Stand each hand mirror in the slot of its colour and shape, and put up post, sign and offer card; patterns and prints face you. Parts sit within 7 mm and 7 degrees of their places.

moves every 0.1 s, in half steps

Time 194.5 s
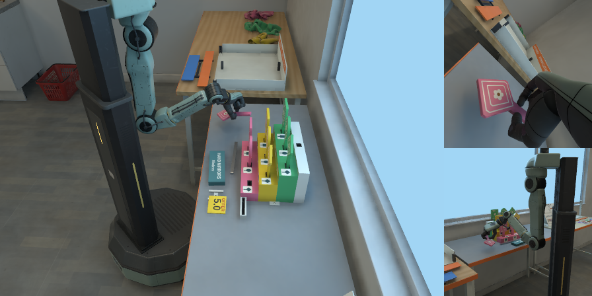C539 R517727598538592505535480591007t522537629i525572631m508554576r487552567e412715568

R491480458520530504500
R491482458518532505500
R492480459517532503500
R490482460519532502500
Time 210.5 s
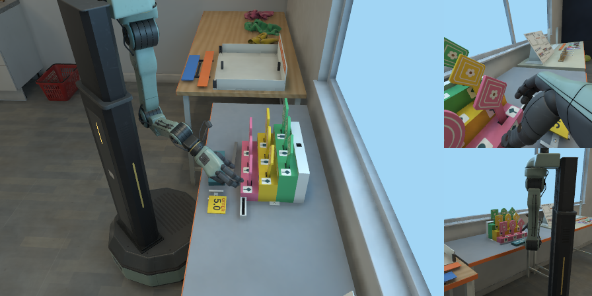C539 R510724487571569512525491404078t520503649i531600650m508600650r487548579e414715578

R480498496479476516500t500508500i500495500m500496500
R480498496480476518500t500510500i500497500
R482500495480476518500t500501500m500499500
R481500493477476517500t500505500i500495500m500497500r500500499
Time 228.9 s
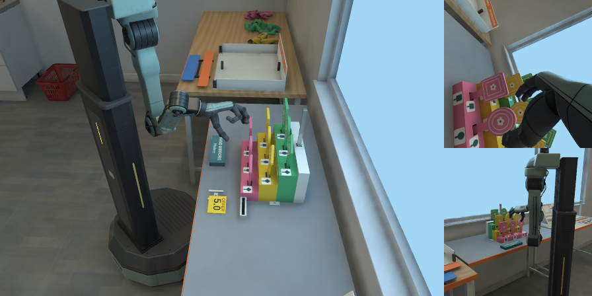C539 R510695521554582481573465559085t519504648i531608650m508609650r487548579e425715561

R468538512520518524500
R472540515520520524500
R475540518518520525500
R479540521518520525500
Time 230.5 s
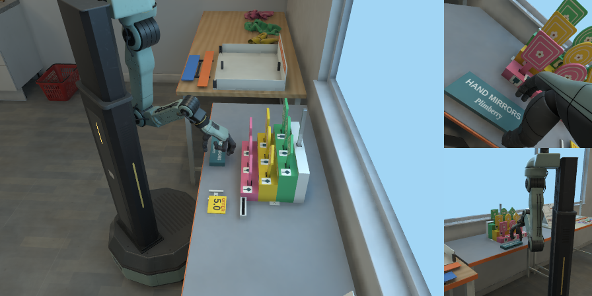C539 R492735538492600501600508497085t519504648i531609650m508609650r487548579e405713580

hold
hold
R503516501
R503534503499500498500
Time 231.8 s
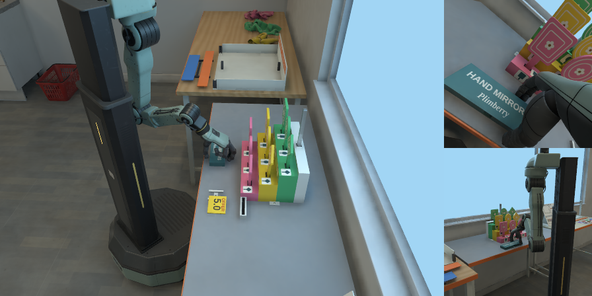C539 R493744538494600500600506497083t519506648i531608650m508608649r487548579e400712583

Ri500495500
Rt500506500i500495500m500495500
Rt500505500i500495500m500495500
R499502498t500505500i500495500m500495500
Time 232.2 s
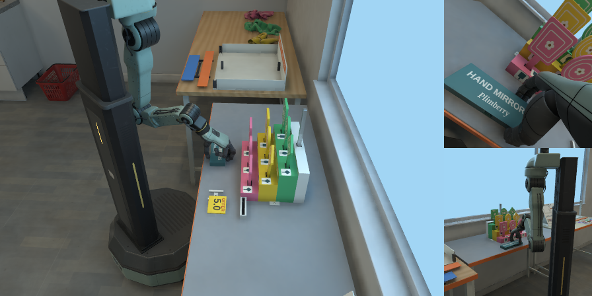C539 R493744538494600500600506497070t519513648i531602650m508601649r487548579e400712583

Rt500505500i500495500m500495500
Rt500499500i500495500m500500501
Rt500499500i500495500m500501500
Rt500505500i500498500m500498500
Rt501517499i500495500m500493499r500500497
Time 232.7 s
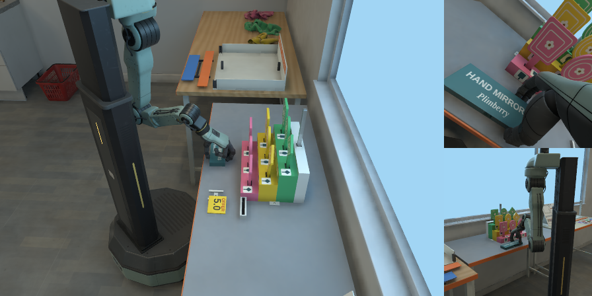C539 R493744538494600500600506497068t519512648i531599650m508600650r487548579e401712583

Rt502527497i499490499m500488498r500500496
Rt502527496i499488499m500488498
R500496500t502527496i499487499m500486498r500500497
R500490500i499486499r500500497
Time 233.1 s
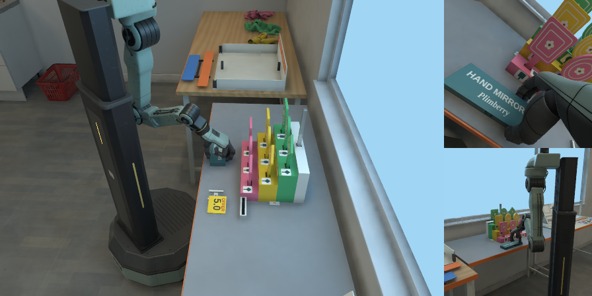C539 R493743538494600500600506497064t520516649i531599650m508599650r487548575e401712583

R500480500r500500497
R500472500r500501497
R500466500i499487499r500501497
R501466502
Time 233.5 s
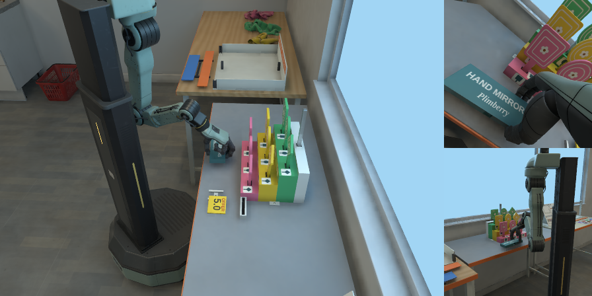C539 R493738538494600500600506497064t520515649i531599650m509599650r487549571e402713581

R501480502r500501497
R500492500
hold
Rr500501498
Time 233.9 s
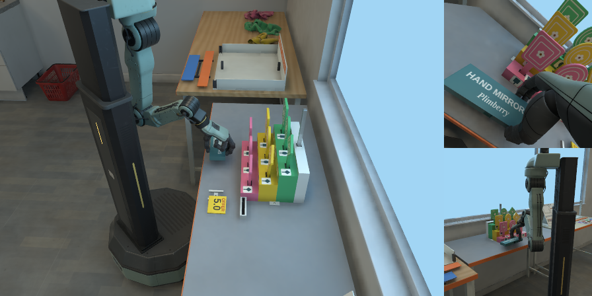C539 R493735538493600500600507497064t520515649i531599650m509599650r487550569e404713580

R502498499
R502486499
R504468498501500497500
R513444494507498490500
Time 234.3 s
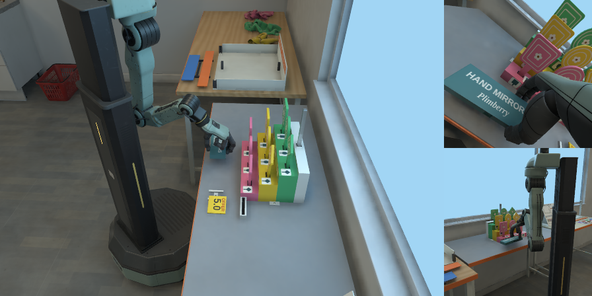C539 R493732538494600500600506497064t520515649i531599650m509599650r487551567e405714579

R521428488511494482500
R527426481512492473500
R527432477510492469500
R526438475509492467500
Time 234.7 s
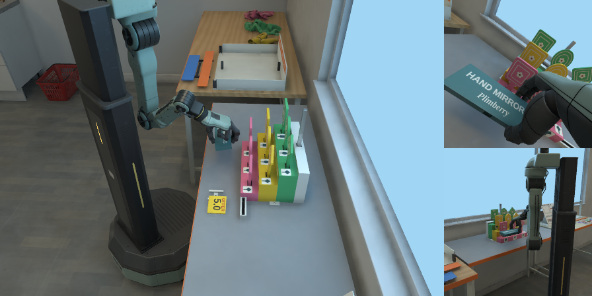C539 R499716535513599508599487502064t520515649i531599650m509599650r487551567e414715574

R525440473506492466500
R526440470504496465500
R529440471501498464500
R533440471499500465500
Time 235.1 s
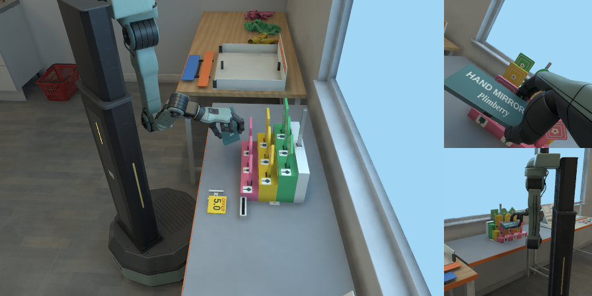C539 R506702529538592512592461505064t520515649i531599650m509599650r487551567e419715570

R537440474499500465500
R543438474498502463500
R549440473498504463500
R554444475498504463500
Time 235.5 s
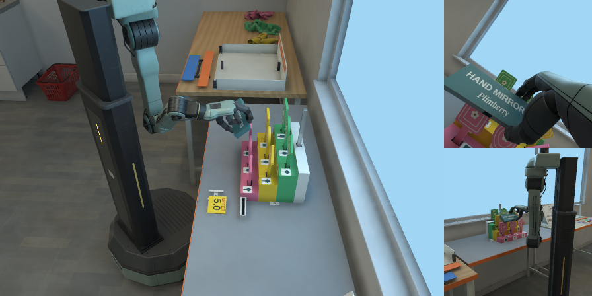C539 R517688522562578510578438505064t520515649i531599650m509599650r487551567e421715566

R559446475498504463500
R563448473498504463500
R566450472498504463500
R570452470498504463500
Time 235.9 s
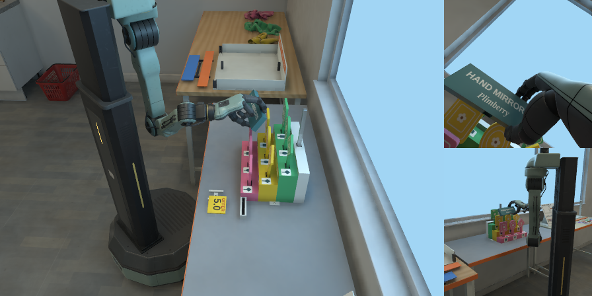C539 R532675516581559508559419504064t520515649i531599650m509599650r487551567e425715562

R573454468500506462500
R576454469501508464500
R578452468499508465500
R578450468500508467500
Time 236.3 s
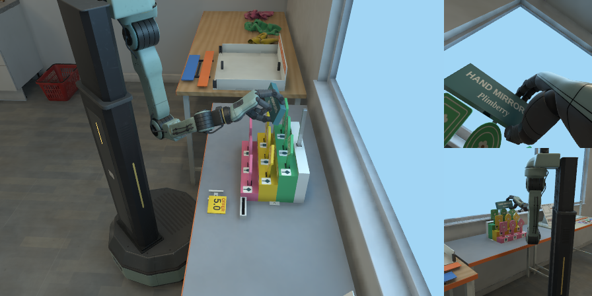C539 R549663509594535504535406502064t520515649i531599650m509599650r487551567e433714555

R577450471501508469500
R580452472501508469500
R579460475502510471500
R566486481502508479500
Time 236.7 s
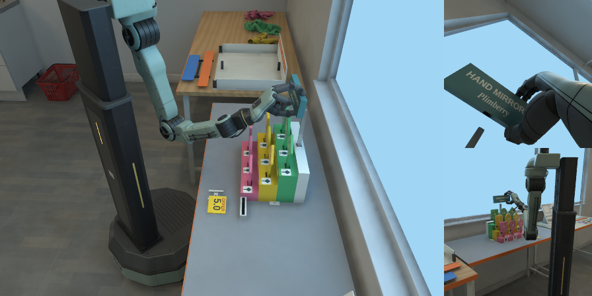C539 R566652502599512499512401500064t520515649i531599650m509599650r487551567e445710547

R547510487501506488500
R525520493501504493500
R510520498
hold
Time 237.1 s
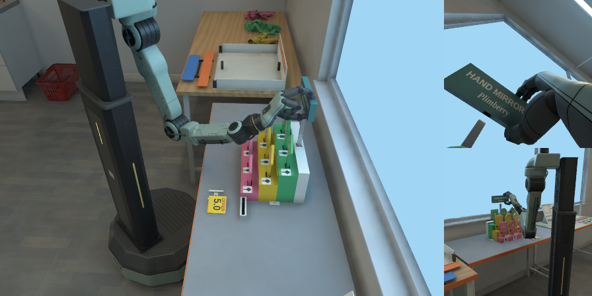C539 R573655500600506496506400499064t520515649i531599650m509599650r487551567e449709546

hold
hold
R497500503500504500500
R495500504
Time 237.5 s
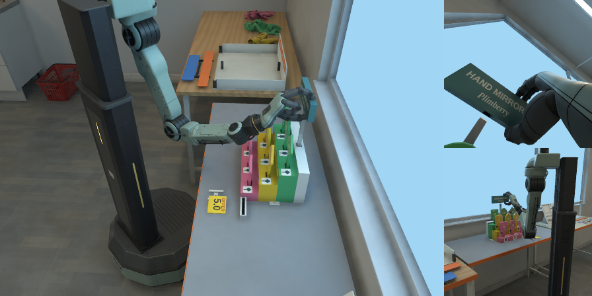C539 R573655500600506495506400499064t520515649i531599650m509599650r487551567e449709547

R495506504500502500500
R498514501t503527496m499487497
R500520500
R500520500
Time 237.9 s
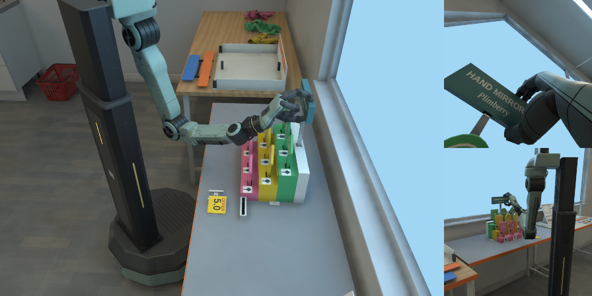C539 R573658500600506494506400499064t520515649i531599650m508599650r487551567e447710548

R500512500
hold
R500500500
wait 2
R500510500
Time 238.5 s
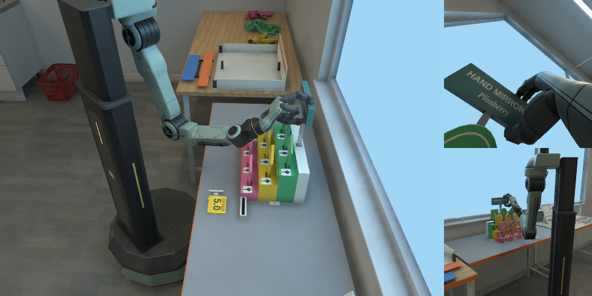C539 R573659500600506494506400499064t520515649i531599650m508599650r487551567e447710548

R500520500t502520497i499490499m500490498
R500524500t500507500i500497500m500497500
R500522500t500499500i500501500m500501500
R500514500
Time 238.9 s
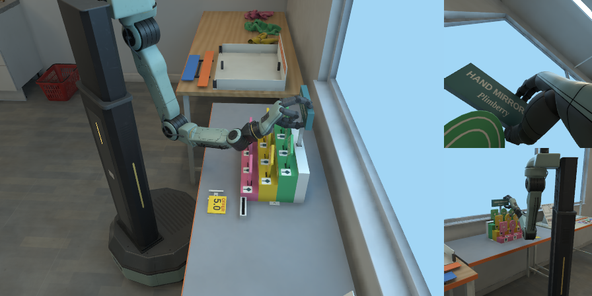C539 R573664500600506494506400499066t520514649i531599650m508599650r487551567e446710549

Ri500501500m500501500
Rt501500500i500501500m500501500
Rt500498500i500503500m500503500
Rt500493500i500506500m500507500r500499504
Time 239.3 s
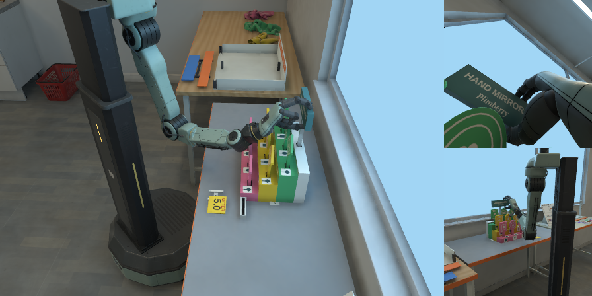C539 R573665500600506494506400499070t520512649i531601650m508601650r487551567e446710549

Rt500491500i500506500m500507500r500497507
Rt500494500m500504500r500497508
Rt500498500r500499507
Rm500499500r500500506
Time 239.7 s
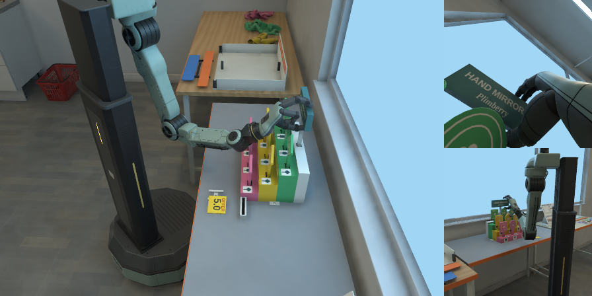C539 R573665500600506494506400499083t520505649i531607650m508608650r487548575e446710549

R498500501t500499500i500502500m500501500
R487500501
R477498502
R468498502
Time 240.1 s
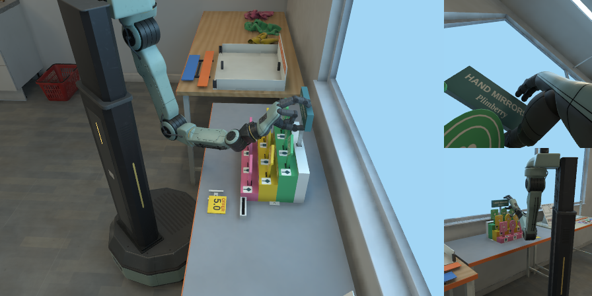C539 R570665500600506494506400499085t520504649i531608650m508608650r487548579e444711550

R464496503
R477498502
hold
hold
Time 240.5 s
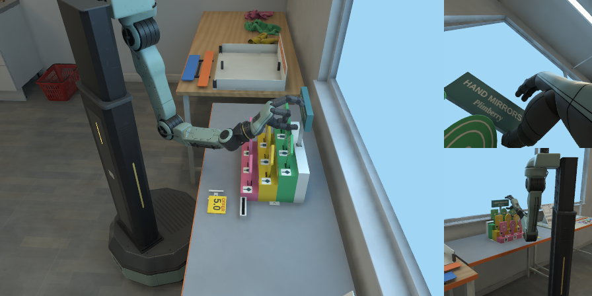C539 R565664500600506494506400499085t520504649i531608650m508608650r487548579e441712551

hold
hold
hold
hold
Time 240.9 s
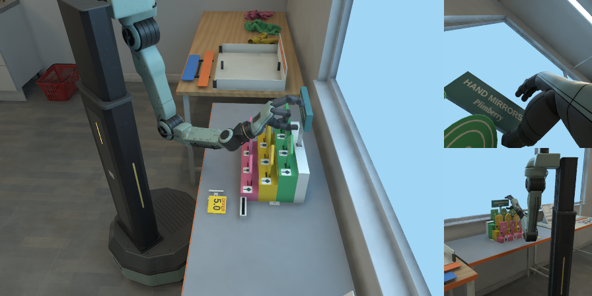C539 R565664500600506494506400499085t520504649i531608650m508608650r487548579e441712551

hold
hold
hold
hold
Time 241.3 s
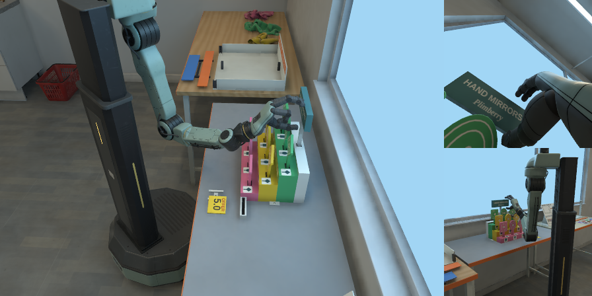C539 R565664500600506494506400499085t520504649i531608650m508608650r487548579e441712551

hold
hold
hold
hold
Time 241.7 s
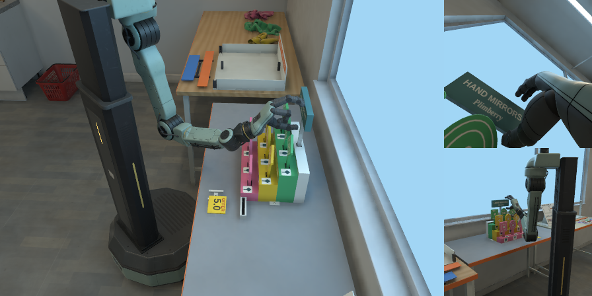C539 R565664500600506494506400499085t520504649i531608650m508608650r487548579e441712551

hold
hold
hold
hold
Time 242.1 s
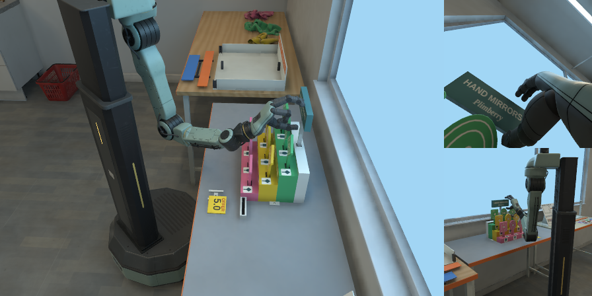C539 R565664500600506494506400499085t520504649i531608650m508608650r487548579e441712551

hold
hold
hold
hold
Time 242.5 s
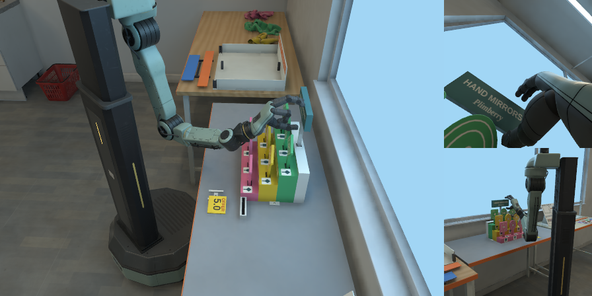C539 R565664500600506494506400499085t520504649i531608650m508608650r487548579e441712551

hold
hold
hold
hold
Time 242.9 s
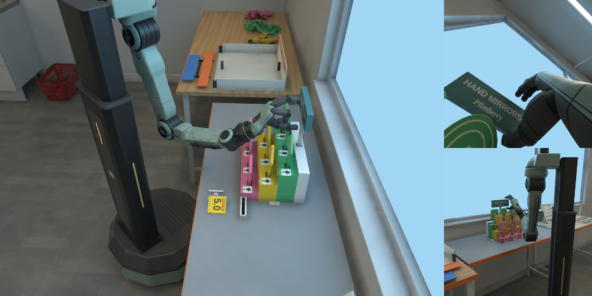C539 R565664500600506494506400499085t520504649i531608650m508608650r487548579e441712551

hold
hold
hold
R485500500t500497500i500502500m500503500
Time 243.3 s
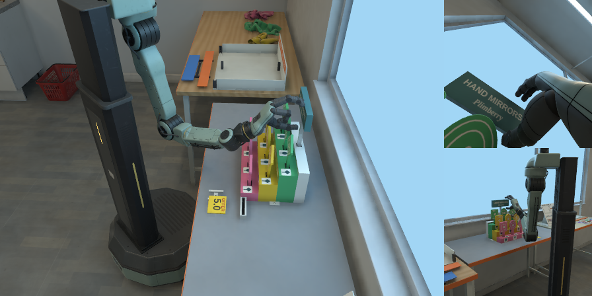C539 R565664500600506494506400499085t520504649i531608650m508608650r487548579e441712551

R465498496t500495500i500505500m500505500
R439496487503500505500
R420494475505502511500
R418496465508506516500
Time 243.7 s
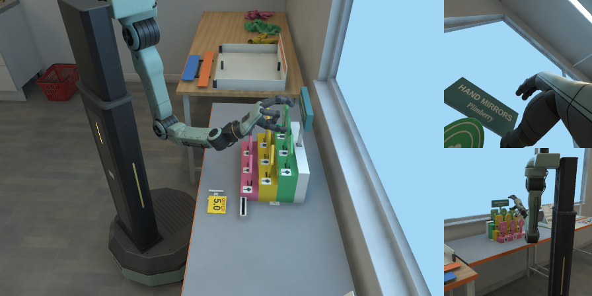C539 R553664497599511493510401497095t520499649i531613650m509613650r487548579e434713555

R426502459511510519500
R436510457515512522500
R444516460518514525500
R450522464520516524500
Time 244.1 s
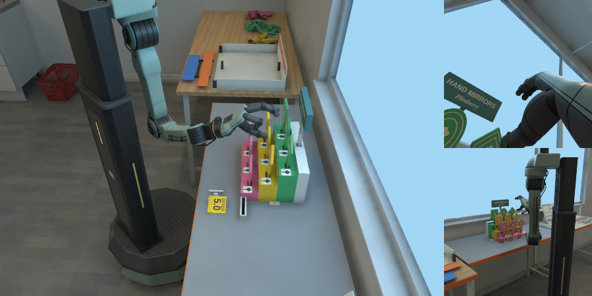C539 R538666488595528487526405485095t520499649i531613650m509613650r487548579e428715558

R454530468520518524500
R461534474521518526500
R467538476521520526500
R469542477520520524500
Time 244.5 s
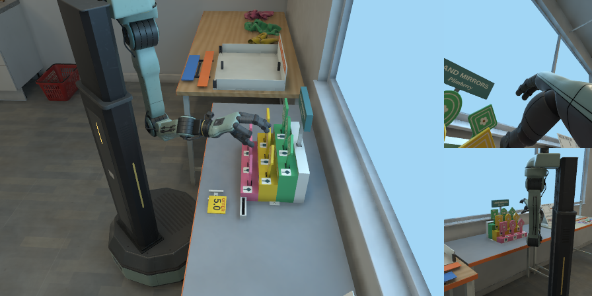C539 R528675481585548480540415466095t520499649i531613650m509613650r487548579e424715562

R469544481522520523500
R470544483522522523500
R472542482519524522500
R472542482519524522500
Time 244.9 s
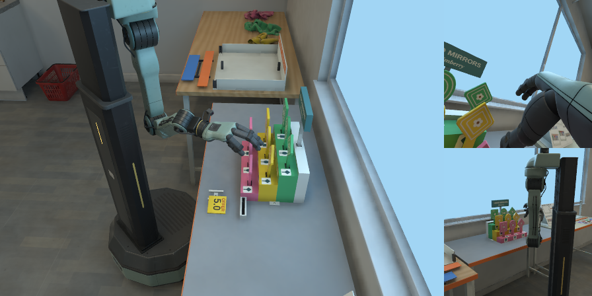C539 R521685477572565477546430446095t520499649i531613650m508613650r487548579e423715564

R472542482519524522500
R473542484519524522500
R474540486519524522500
R475540485519524522500
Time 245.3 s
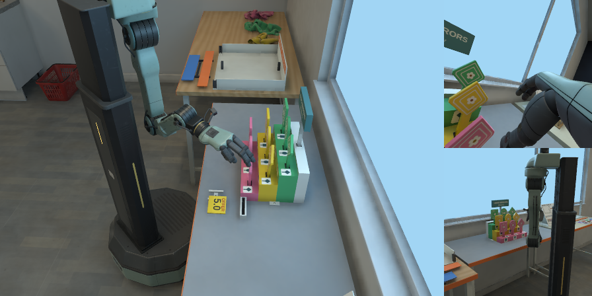C539 R514695473556579476544447428095t520499649i531613650m508613650r487548579e423715564

R475540485519524522500
R474540488518524520500
R474542488518524520500
R477542489521524521500
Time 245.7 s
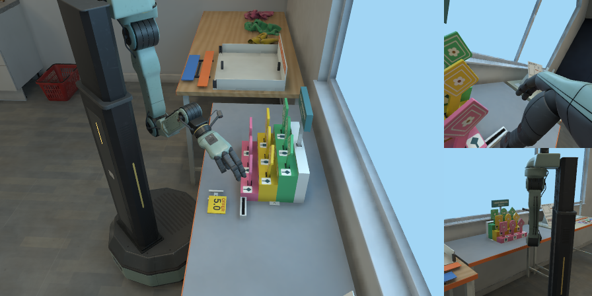C539 R508705470539590480536465414095t520499649i531613650m508613650r487548579e426715561

R477540489520524519500
R475540489518524520500
R475540489518526520500
R476540491520526519500
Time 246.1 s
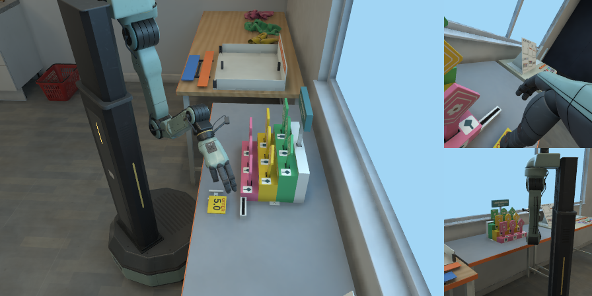C539 R501715468522597488522483404095t520499649i531613650m508613650r487548579e431714556

R475540494518526520500
R476542496518526520500
R477546498517526518500
R480552500514522516500
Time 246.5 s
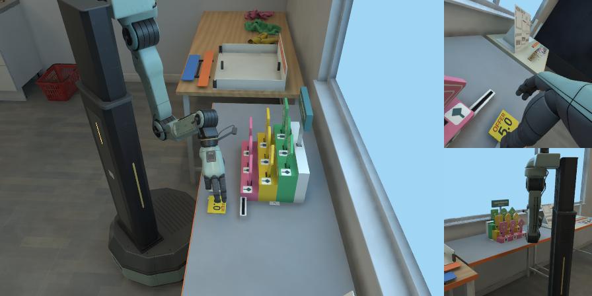C539 R495724468507600499503499400095t520499649i531613650m508613650r487548579e435713552

R485556500511518515500
R489548501507512510500
R496532500
R498514501
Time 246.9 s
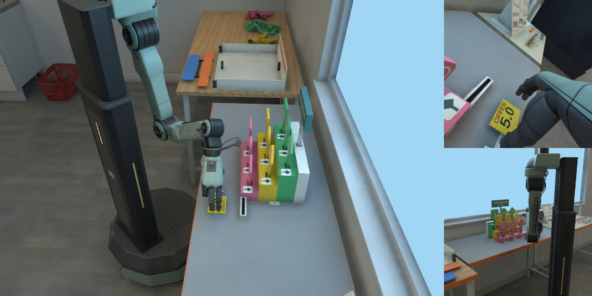C539 R493735468500600504493504400095t520499649i531613650m508613650r487548579e436713552

R499504503
hold
hold
R501514497
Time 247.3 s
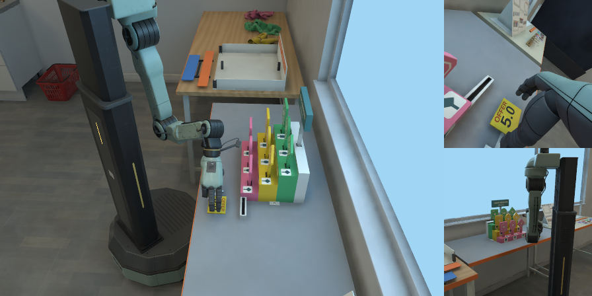C539 R493735468500600504494504400095t520499649i531613650m508613650r487548579e435713552

R501528497
R501532497
R500528500
R500522500
